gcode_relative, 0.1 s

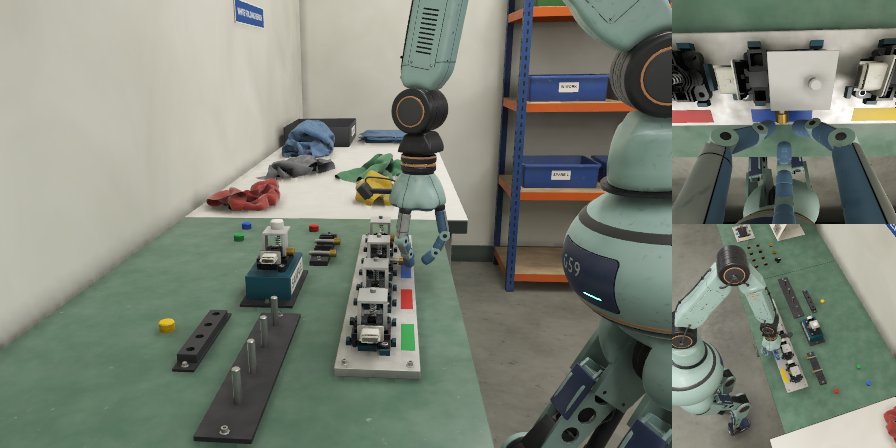R 301 -132 35, 1 0 -100, -72 -70 -1, 22, tips 0 -19 147, 17 10 147, -16 9 146. Base. Camera 576 793 364, -14 -95 -27, -99 15 -2

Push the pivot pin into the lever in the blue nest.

G91 G1 X-1.3 Y-4.3 Z-0.5 A0.0 B0.0 C0.0 S21.9
